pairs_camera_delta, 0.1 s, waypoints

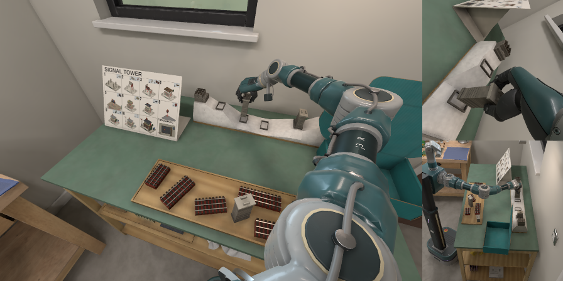R 166 -194 813, 10 35 93, -95 -25 19, 21, tips 15 27 124, 25 62 126, 6 63 125, -10 42 56, -22 42 51. Base. Head -42 46. Camera 607, 0 -69 -72

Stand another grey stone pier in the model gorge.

position x=+3 y=+3 z=+11 rotation rx=+0.4 ry=+1.3 rz=+0.6 grip=-15 thumb thumb_x=+2 thumb_y=+21 thumb_z=-7 index index_x=-3 index_y=-11 index_z=-4 middle middle_x=-1 middle_y=-8 middle_z=-3 ring ring_x=+0 ring_y=+1 ring_z=+0 little little_x=+0 little_y=+0 little_z=+0 | base forward=+0 left=+0 turn_left=+0.0 | head pan=+0.6 tilt=-0.1
